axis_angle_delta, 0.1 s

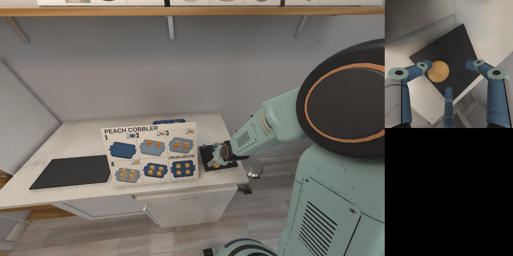R 430 37 66, 48 4 -88, 52 -82 24, 74, tips 0 -45 146, 39 23 146, -39 22 147. Base. Camera 52 203 656, 72 -7 -69, -9 -100 0

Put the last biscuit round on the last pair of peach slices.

position: 0.2 0.1 -0.5; gripper: 7.4; thumb: 0.0 0.0 0.0; index: 0.0 0.0 0.0; middle: 0.0 0.0 0.0
base: 0.0 0.0 0.0
